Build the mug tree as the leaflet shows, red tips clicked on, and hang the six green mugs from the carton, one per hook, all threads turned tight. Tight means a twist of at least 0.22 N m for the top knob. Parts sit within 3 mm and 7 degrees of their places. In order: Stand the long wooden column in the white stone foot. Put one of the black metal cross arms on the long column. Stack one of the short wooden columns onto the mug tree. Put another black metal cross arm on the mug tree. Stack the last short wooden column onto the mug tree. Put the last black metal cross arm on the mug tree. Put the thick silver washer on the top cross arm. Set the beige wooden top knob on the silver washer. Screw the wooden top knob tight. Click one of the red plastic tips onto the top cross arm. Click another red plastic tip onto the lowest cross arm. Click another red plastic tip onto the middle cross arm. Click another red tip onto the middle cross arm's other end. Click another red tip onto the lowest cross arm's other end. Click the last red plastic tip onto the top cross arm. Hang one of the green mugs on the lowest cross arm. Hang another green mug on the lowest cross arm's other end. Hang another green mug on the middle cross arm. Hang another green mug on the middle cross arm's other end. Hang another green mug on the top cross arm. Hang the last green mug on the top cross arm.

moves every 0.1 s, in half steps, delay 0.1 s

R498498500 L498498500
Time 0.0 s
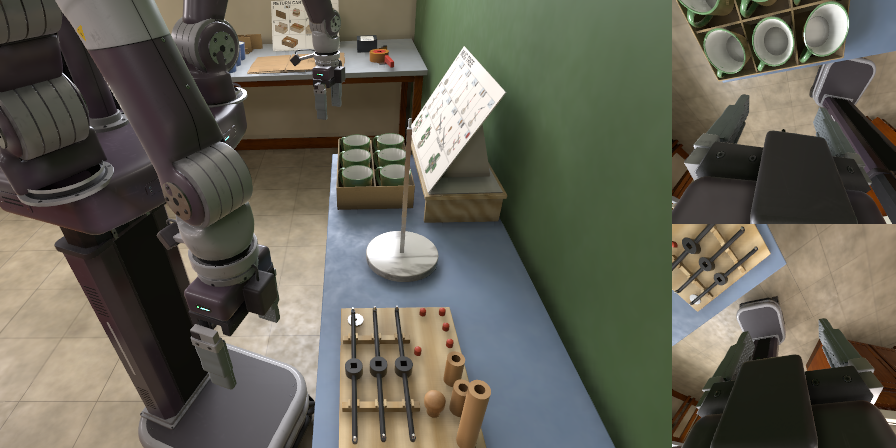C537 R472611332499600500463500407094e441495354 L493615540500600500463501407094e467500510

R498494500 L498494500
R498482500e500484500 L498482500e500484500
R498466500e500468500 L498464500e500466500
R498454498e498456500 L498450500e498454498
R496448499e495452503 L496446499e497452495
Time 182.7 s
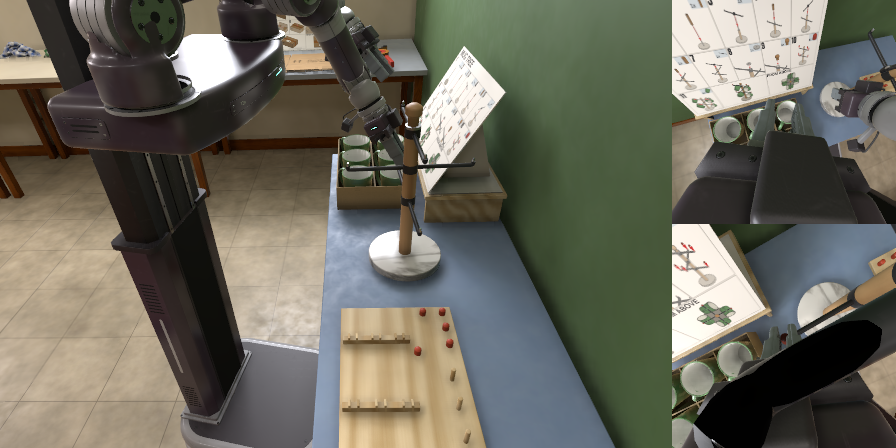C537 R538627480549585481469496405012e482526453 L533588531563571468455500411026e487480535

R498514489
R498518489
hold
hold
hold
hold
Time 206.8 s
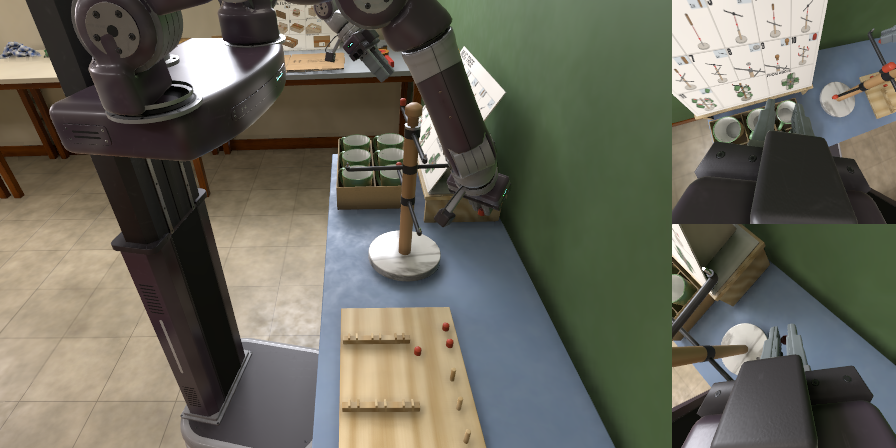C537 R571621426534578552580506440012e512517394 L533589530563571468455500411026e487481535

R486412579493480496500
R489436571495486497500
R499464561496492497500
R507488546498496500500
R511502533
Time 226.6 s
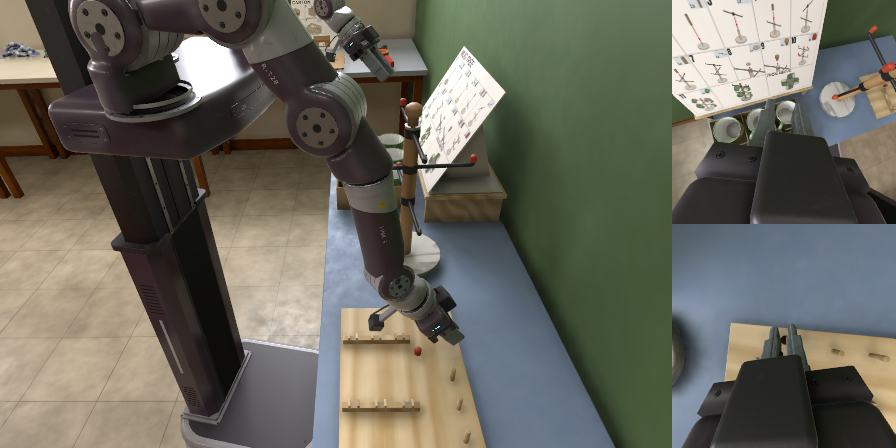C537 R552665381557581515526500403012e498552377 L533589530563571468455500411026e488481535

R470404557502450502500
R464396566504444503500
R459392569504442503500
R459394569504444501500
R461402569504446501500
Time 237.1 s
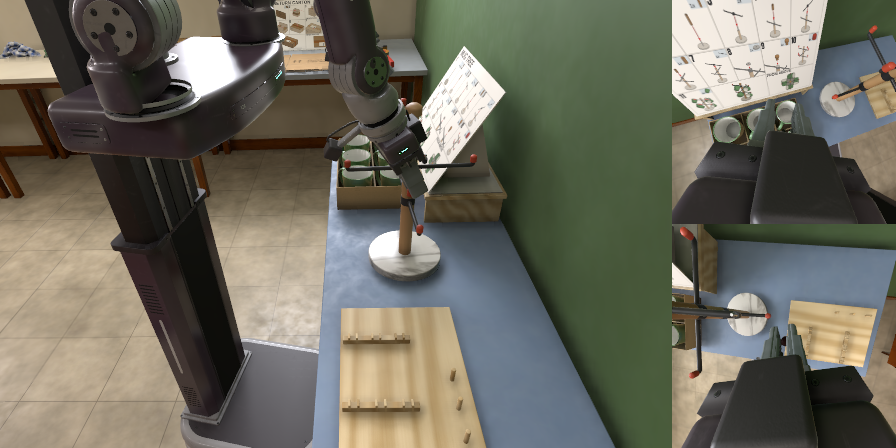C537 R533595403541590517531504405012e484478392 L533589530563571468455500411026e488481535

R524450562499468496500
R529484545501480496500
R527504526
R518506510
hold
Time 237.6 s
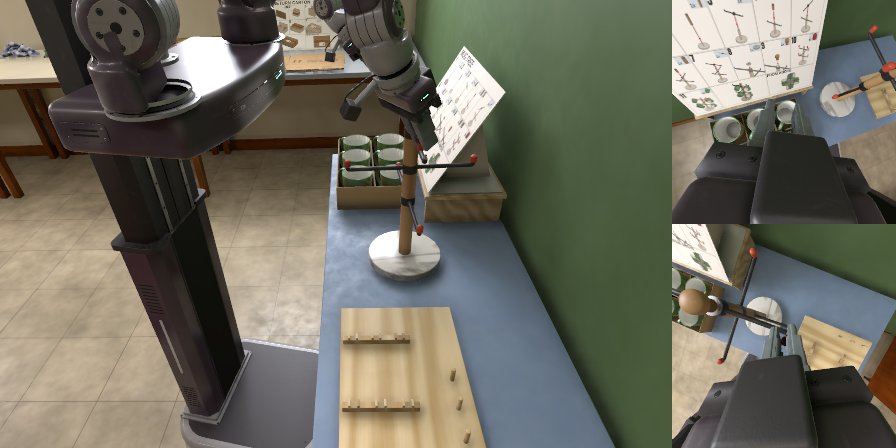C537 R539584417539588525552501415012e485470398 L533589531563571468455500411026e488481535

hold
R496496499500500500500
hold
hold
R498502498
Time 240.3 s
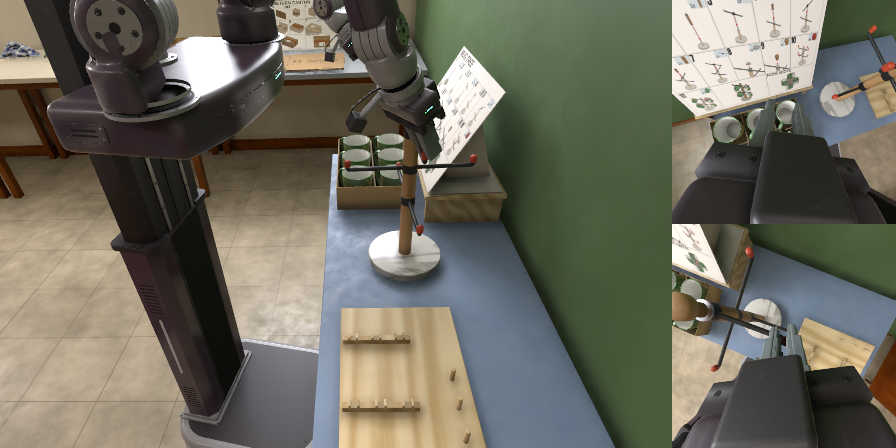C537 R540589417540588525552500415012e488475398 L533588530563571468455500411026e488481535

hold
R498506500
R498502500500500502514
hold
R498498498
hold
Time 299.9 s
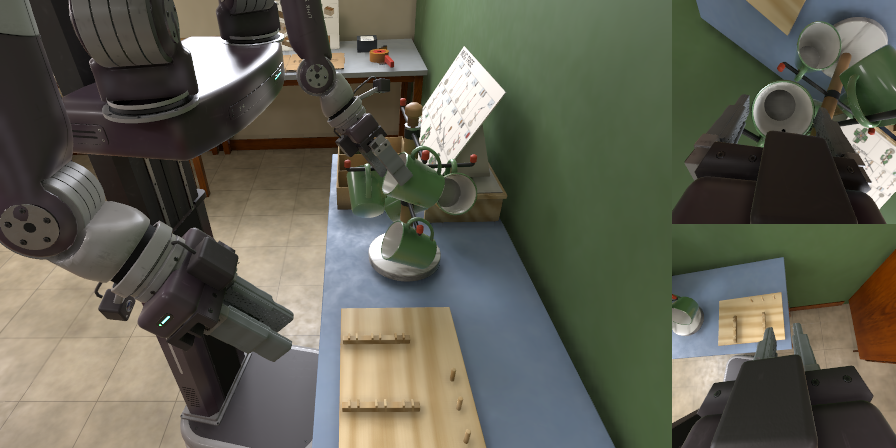C537 R488589319570571504505501400026e444481335 L528603423561578486475535590094e477495455

L484484507
Re500500502 L473466513500498502500e487460501
L474454515500494502500
L485452521499486504500
L511448535496468507500
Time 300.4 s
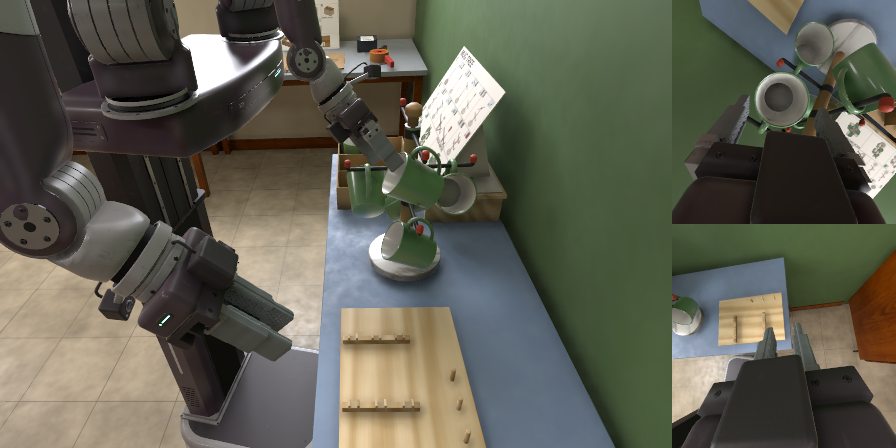C537 R488589319570571504505501400026e444481335 L523596425560579488472535589094e474488456

L538444553496450511500
L558450575497438516500
L566460594498432520500
L561480609497432524500
L546500620496436528500
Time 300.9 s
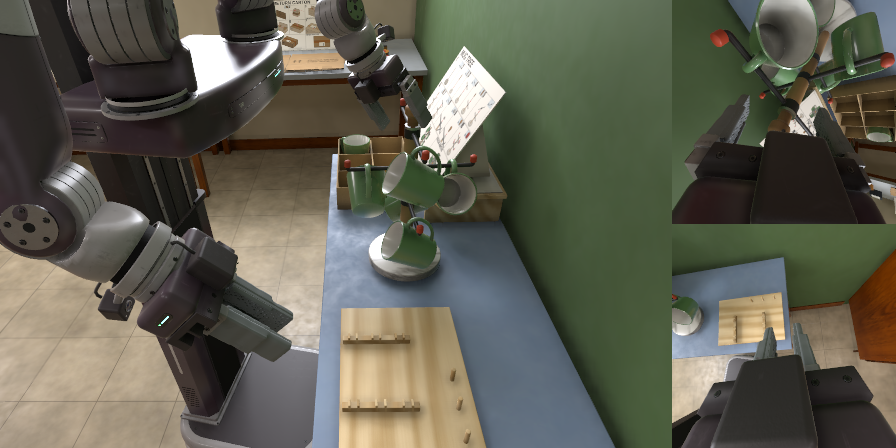C537 R488589319570571504505501400026e444481335 L535584443549587512429531564094e481474459

L526518628496442530500
L508528628494448529500
L490536627492454529500
L478540622490458529500
L473542619489462524500
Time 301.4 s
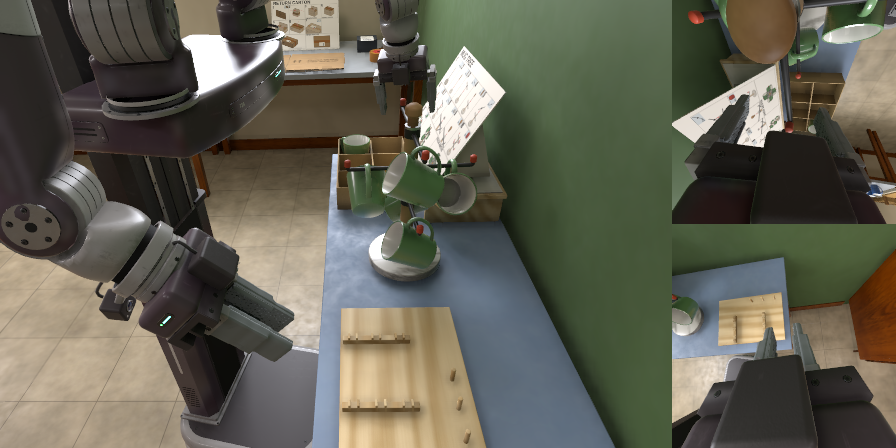C537 R488589319570571504505501400026e444481335 L539591475514597521403510522094e502471469

L473544619488462520500
L471546619487464516500
L471546619485466513500
L469546616486466509500
L470546614487466505500
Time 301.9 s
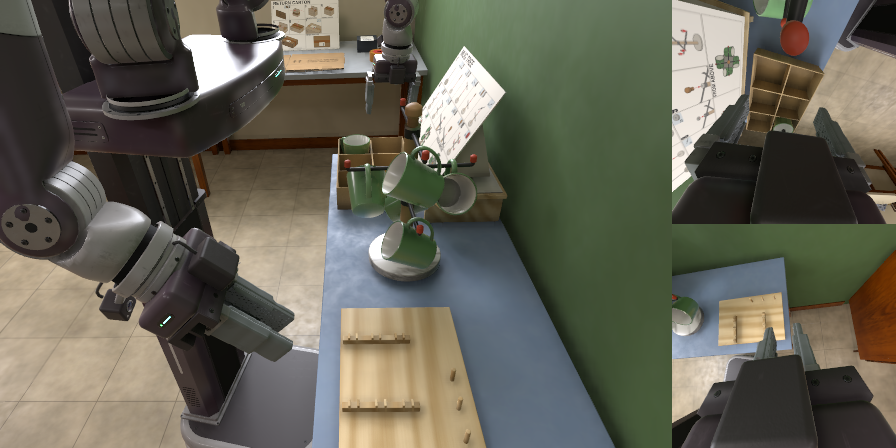C537 R488589319570571504505501400026e444481335 L532603506493599508401493489094e517478495

L468548616487468503500
L468548614488470499500
L468548612486468497500
L469548610485468495500
L469550610484468488500
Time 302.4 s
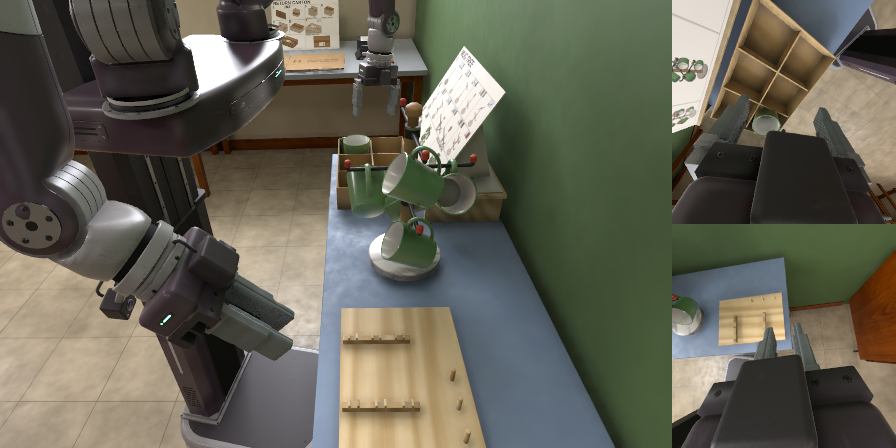C537 R488589319570571504505501400026e444481335 L524616535491599491408488462094e514491526

L469552610485468485500
L470554606484466480500
L470558602481466474500
L478560587482468468500
L484558566486472468500
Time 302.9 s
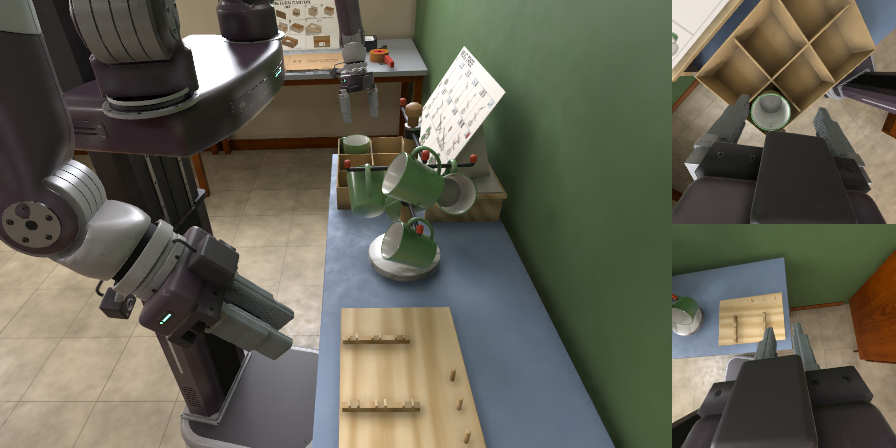C537 R488589319570571504505501400026e444481335 L516630563513596474422494438094e496510551

L492552539492482480500
L497542516498492491500
L500522502
L500506500502498498500
hold
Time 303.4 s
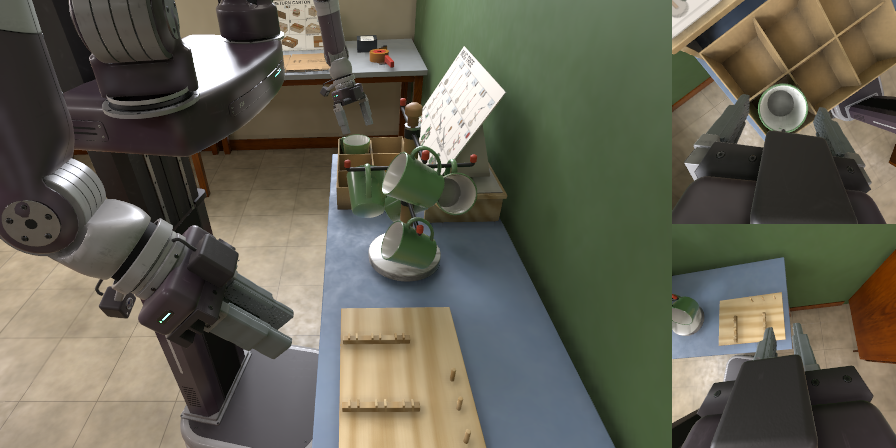C537 R488589319570571504505501400026e444481335 L515641570527592470428499431094e487527557

hold
L496516497
L495534495500500498500
L497546495
L498546498
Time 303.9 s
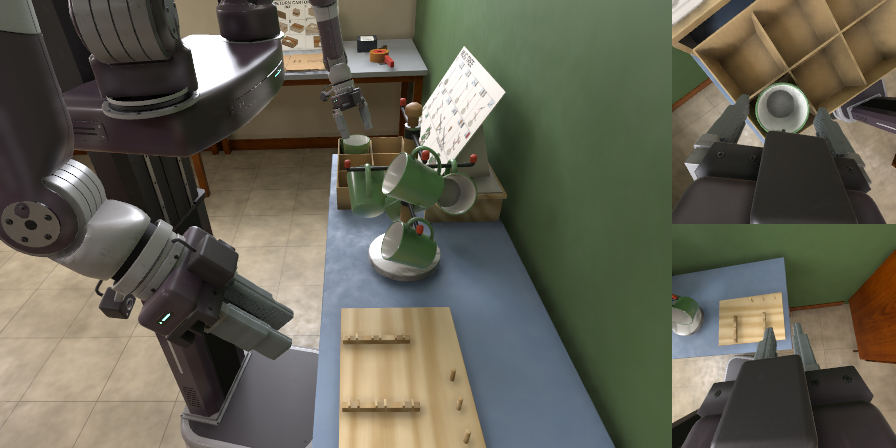C537 R488589319570571504505501400026e444481335 L514645569528591471428500430094e486530557

L498538498
L498528498
L498514500
L500504500502500500466
hold
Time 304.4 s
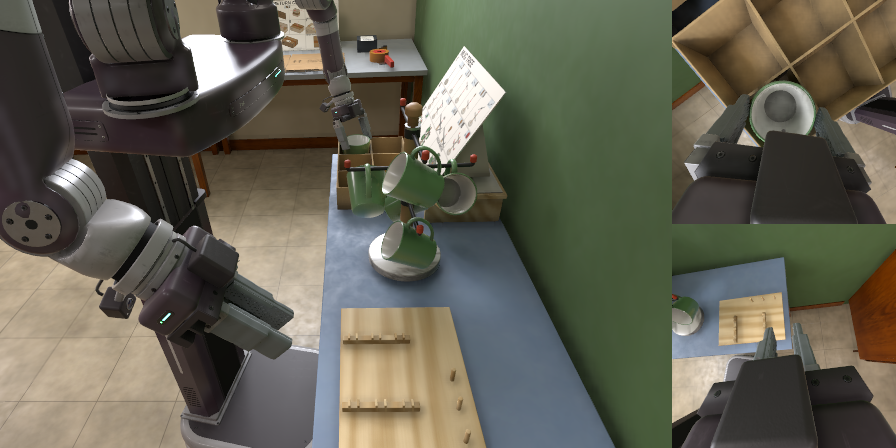C537 R488589319570571504505501400026e444481335 L514653569528591471428500430094e485540557

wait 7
L500498498
hold
hold
hold
L500474500
L500448500
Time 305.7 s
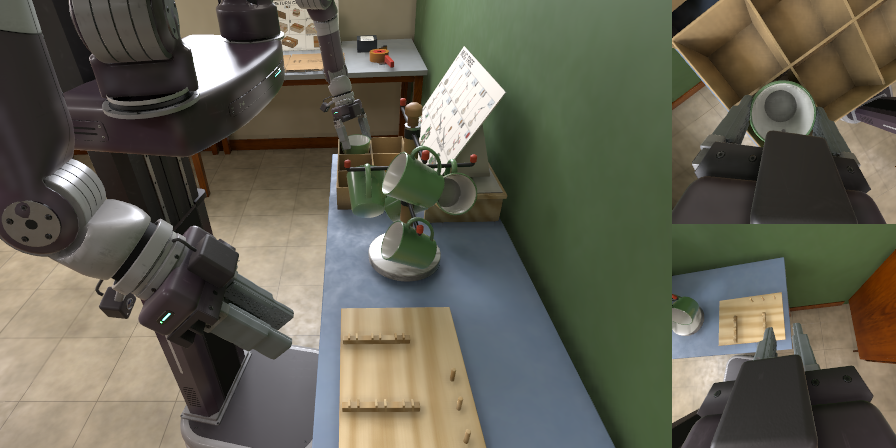C537 R488589319570571504505500400026e444481335 L514653569528592471428500430086e486539556

L500424500
L498414498
L501412496498498500500
L506418491499496504500
L516432473499490514500
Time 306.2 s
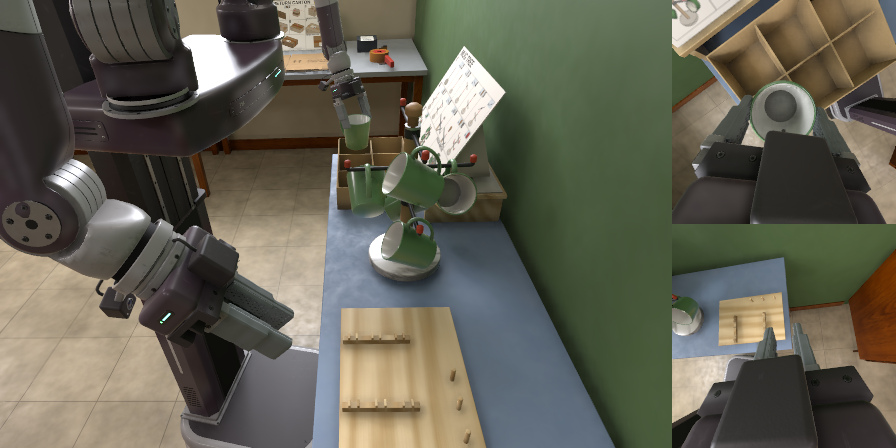C537 R488589319570571504505500400026e444481335 L514634568528592472429500429086e486521557

L529438451501482525500
L540440427502476529500
L547440412504474528500
L551440404505474526500
L551440404506474522500
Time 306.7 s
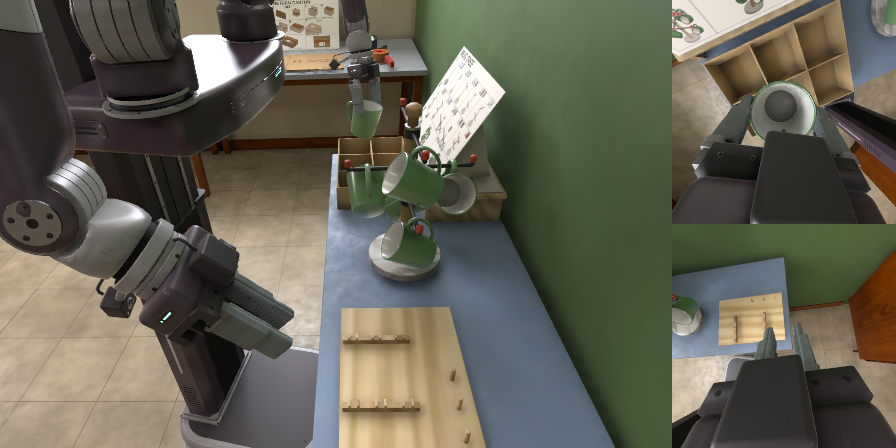C537 R488589319570571504505500400026e444481335 L524618552513597479446489417086e499500545

L551440404507474516500
L551442402510474512500
L549444402510474510500
L549444402509474506500
L547444402508474502500
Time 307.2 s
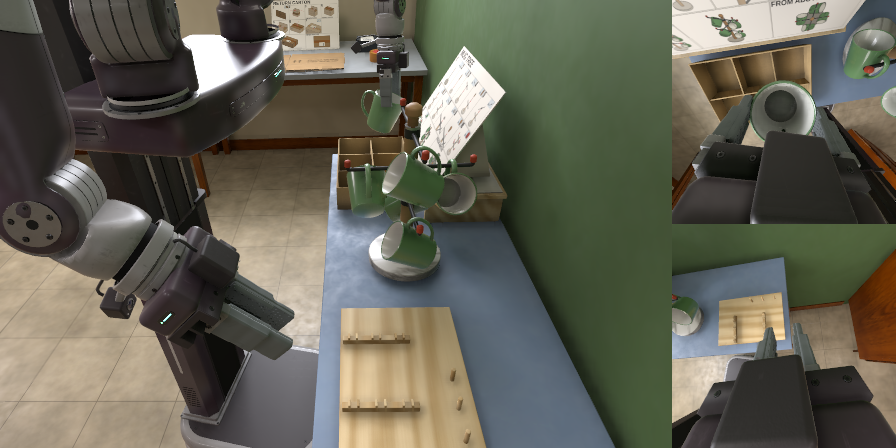C537 R488589319570571504505500400026e444481335 L537604526504599489469491405086e512484522

L547444402508472500500
L546444399509472498500
L546446397508472493500
L539454402506474493500
L531464410504478493500
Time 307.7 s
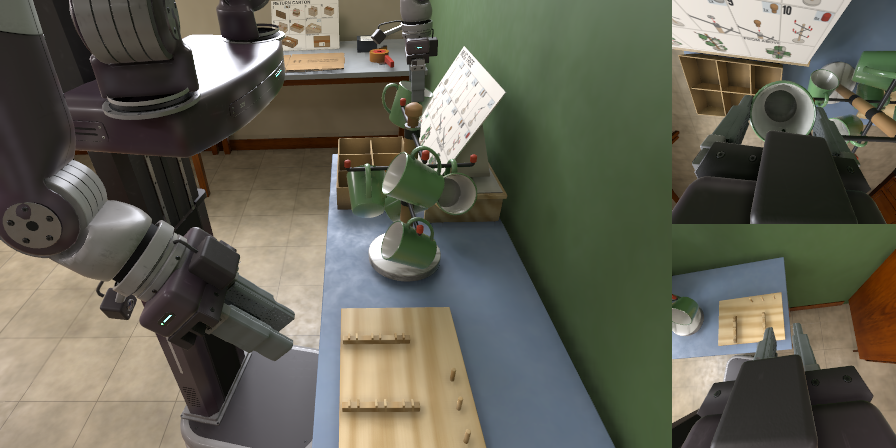C537 R488589319570571504505501400026e444481335 L549590500508600499494499400086e514472497

L519478430
L506490454500496498500
L501496478
hold
hold
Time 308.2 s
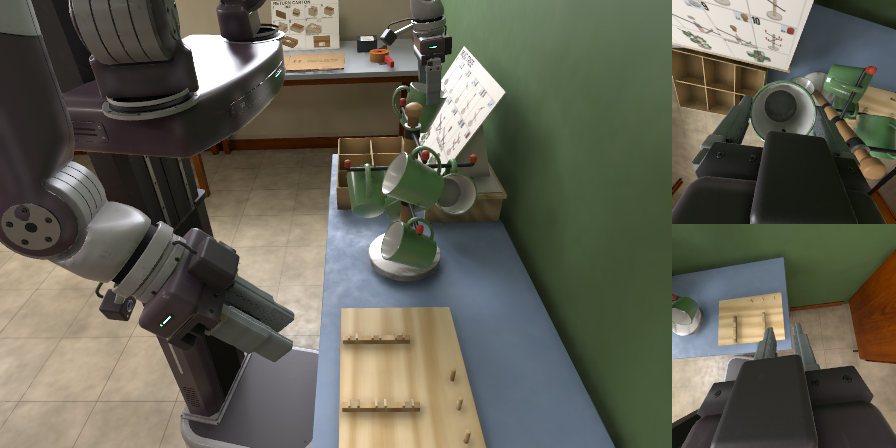C537 R488589319570571504505501400026e444481335 L553587486510599501502501400086e513469485

hold
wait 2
L498496502
L497496504
hold
hold
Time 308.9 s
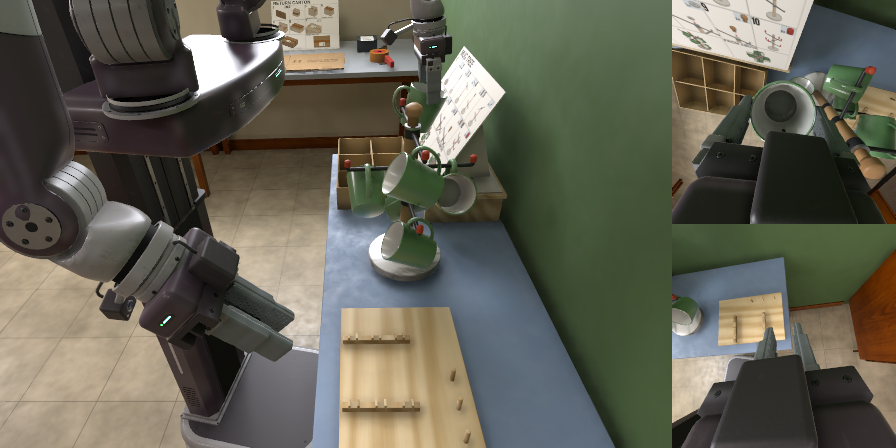C537 R488589319570571504505501400026e444481335 L553587486511599501502501400086e513469485

hold
L498498481498502502500
L500498461496504501500
L500502451497504504500
L500508451498502508500
L498520459499500516500
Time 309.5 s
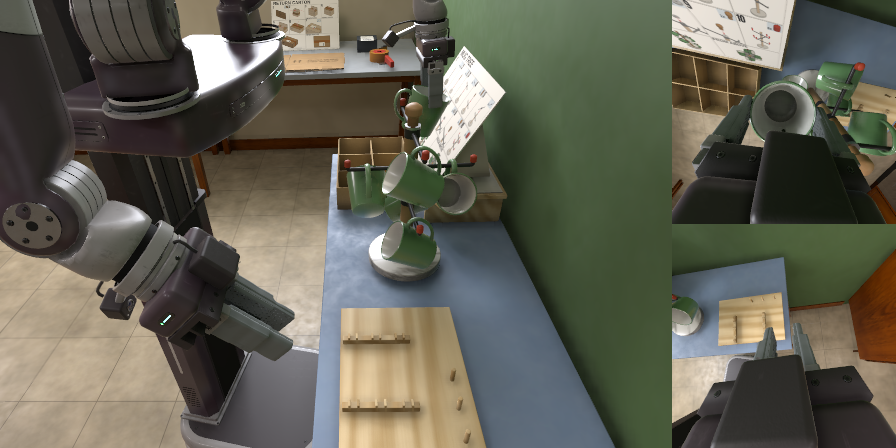C537 R488589319570571504505501400026e444481335 L553587479509600499500499400086e514470482

L498532471497500524500
L495536483497500526500
L495532487499500524500
L494526491499500522500
L493522492498500518500
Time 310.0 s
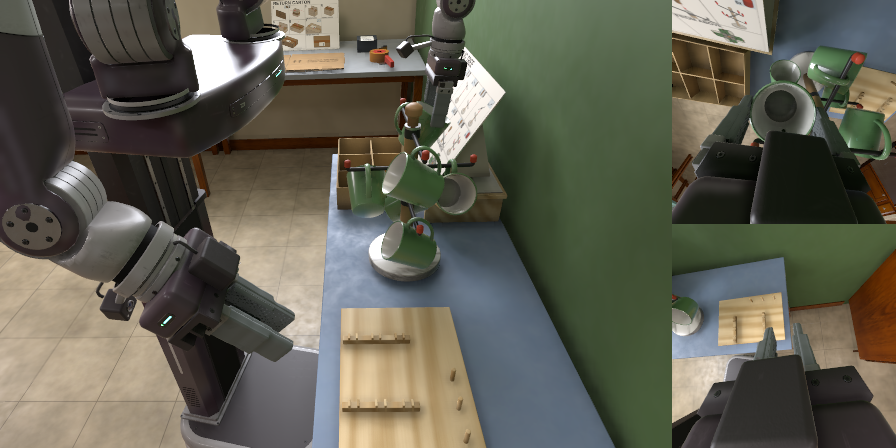C537 R488589319570571504505501400026e444481335 L553595471489599498501498400086e522480477

L493512496
L496502499500500502500
hold
hold
L497498504500500500510
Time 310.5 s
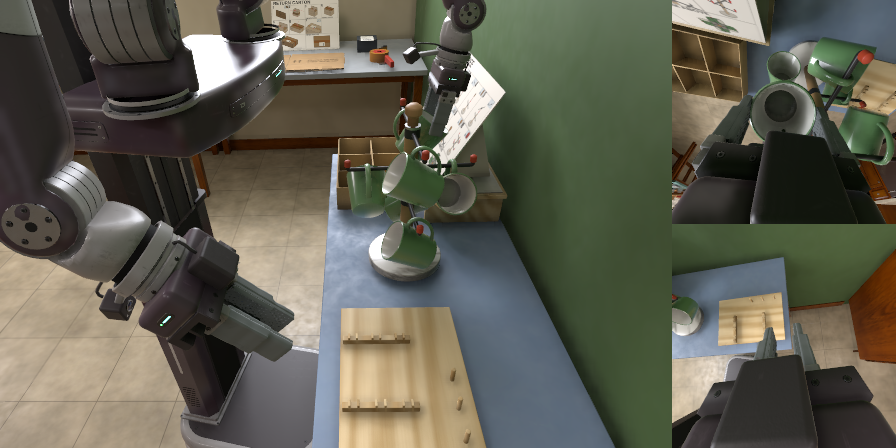C537 R488589319570571504505501400026e444481335 L552598470481598498501498400086e525485476

hold
hold
hold
L500496502
L504476503
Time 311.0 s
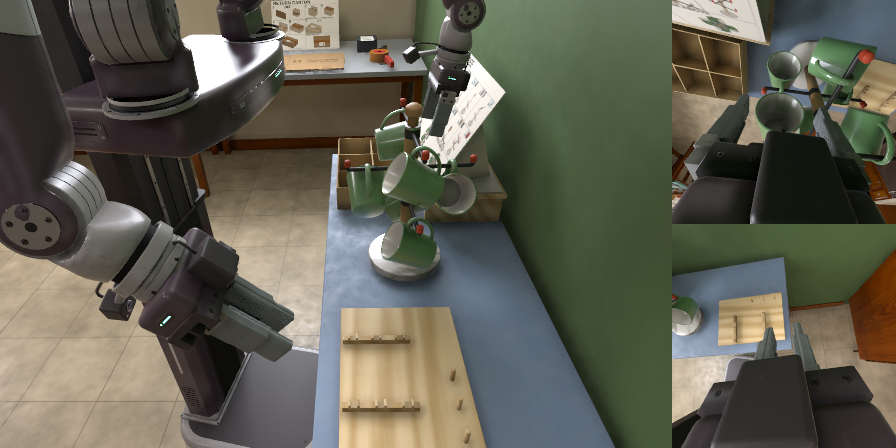C537 R488589319570571504505501400026e444481335 L552598470481598498501498400094e525484476

L507454504
L508450510498502498500
L506458522495506495500
L498474549492510490500
L492488578489514485500
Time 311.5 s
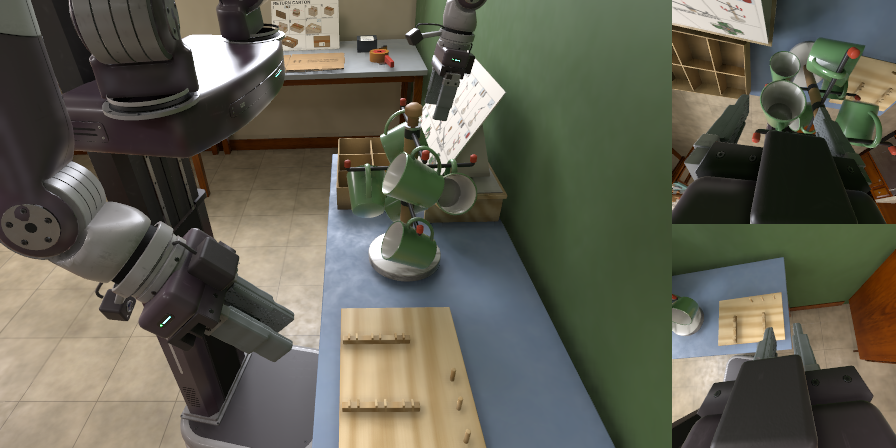C537 R488589319570571504505501400026e444481335 L554589472483598497499496400094e521478478

L484496605490518481500
L475500619492520480500
L462504621496522481500
L451506618498524481500
L441506616502526482500
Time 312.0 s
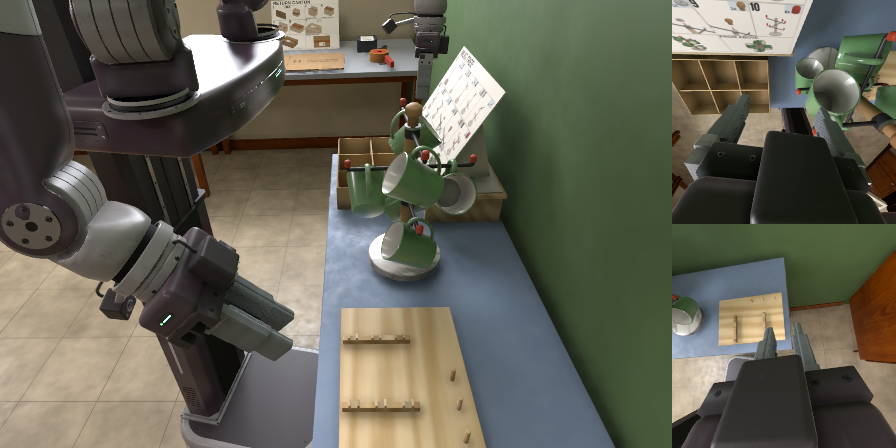C537 R488589319570571504505501400026e444481335 L549588498498599490481490402094e515472497

L436504611503526484500
L437504603507524487500
L442506592509522488500
L455504568508516491500
L470502545505510495500
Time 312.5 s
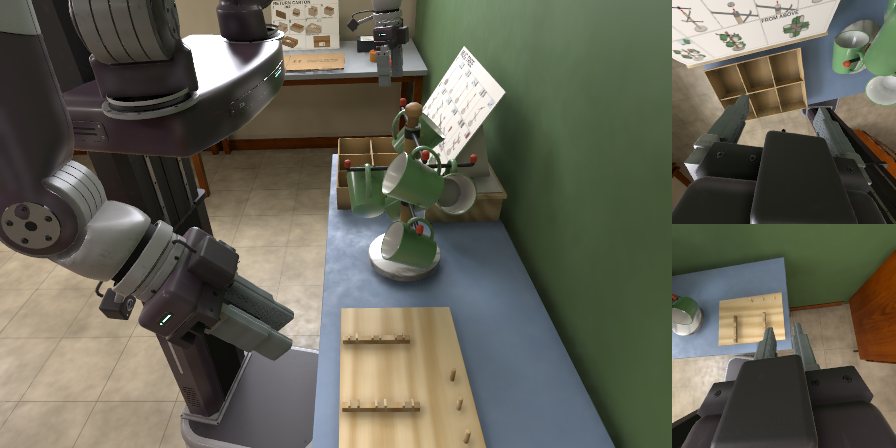C537 R488589319570571504505501400026e444481335 L534590526510599491458496409094e503470515

L485502523
hold
L500500500
hold
hold
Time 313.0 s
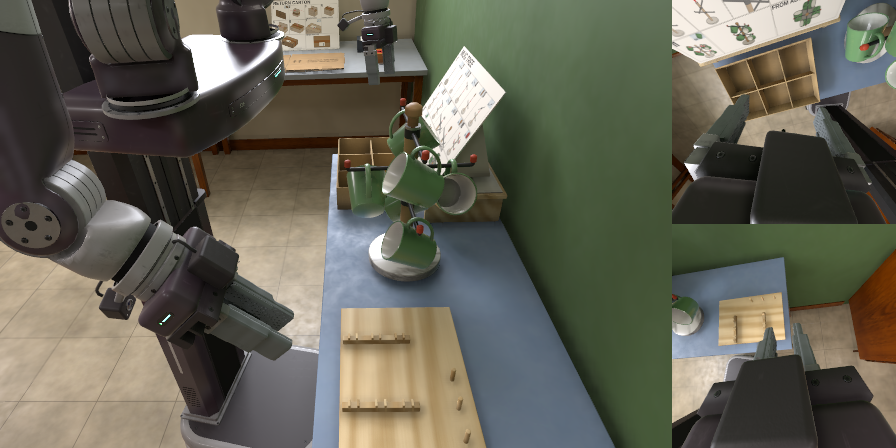C537 R488589319570571504505501400026e444481335 L530590532512599493454499411094e500470519

hold
hold
hold
hold
hold
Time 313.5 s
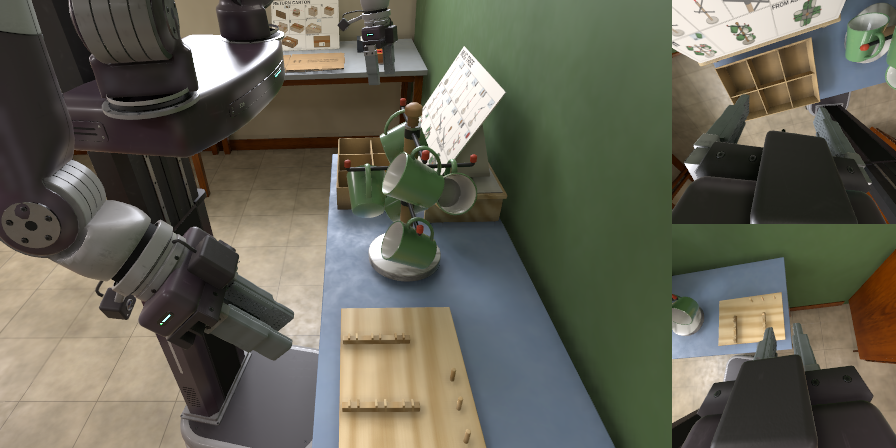C537 R488589319570571504505501400026e444481335 L530590532512599493454499411094e500470519

hold
hold
hold
hold
hold
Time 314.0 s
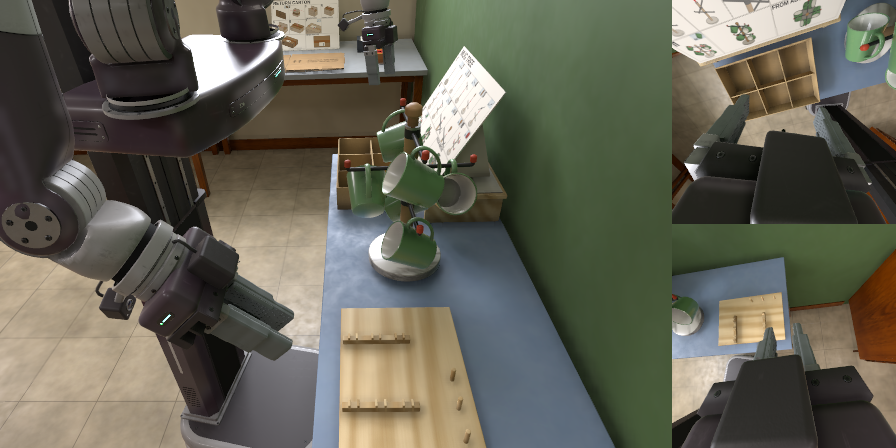C537 R488589319570571504505501400026e444481335 L530590532512599493454499411094e500470519

hold
hold
hold
hold
hold
